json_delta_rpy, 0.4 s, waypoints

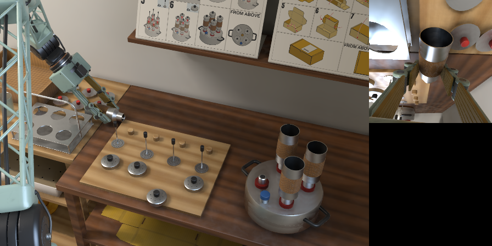R 804 213 40, 7 -62 -78, 99 -3 11, 55. Camera -392 -537 1145, 72 27 -64, 34 -94 0

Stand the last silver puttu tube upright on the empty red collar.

{"arm": {"position": {"x": -6.0, "y": -2.3, "z": 48.7}, "rotation": {"roll": 0.1, "pitch": -0.5, "yaw": -0.3}, "grip": 0.24}}
